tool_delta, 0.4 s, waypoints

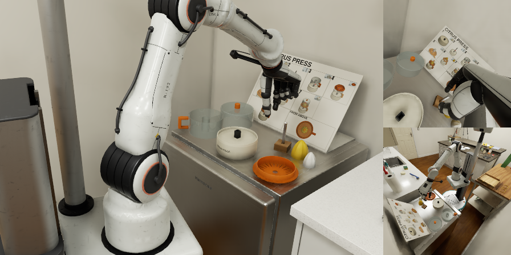R 289 540 1270, 2 100 3, 60 -4 80, 19, tips 21 38 177, 22 95 178, 9 62 106, -14 57 94, -30 56 84. Base. Camera 706, 1 44 90, 100 -2 0

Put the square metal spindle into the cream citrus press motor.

R458546526497500494501t500500500i500501500m500500499l500500499 B500500500
